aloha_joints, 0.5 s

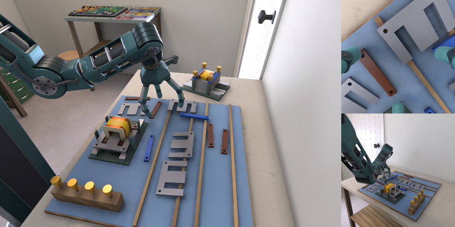R joints -22 26 88 37 -105 94, 491 225 51, 18 -1 -98, 46 -88 9, 107, tips 0 -62 153, 53 31 153, -53 31 153. Torso joints 667. Base. Camera 665 -288 455, -21 74 -64, 97 25 -3
[-0.390, 0.453, 1.537, 0.642, -1.841, 1.645, 0.72, 0.000, -0.062, 0.153, 0.053, 0.031, 0.153, -0.053, 0.031, 0.153, 0.667, 0.000, 0.000, 0.000]

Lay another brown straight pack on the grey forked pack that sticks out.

[-0.391, 0.453, 1.512, 0.639, -1.818, 1.632, 0.72, 0.000, -0.062, 0.153, 0.054, 0.031, 0.153, -0.053, 0.031, 0.153, 0.667, 0.000, 0.000, 0.000]
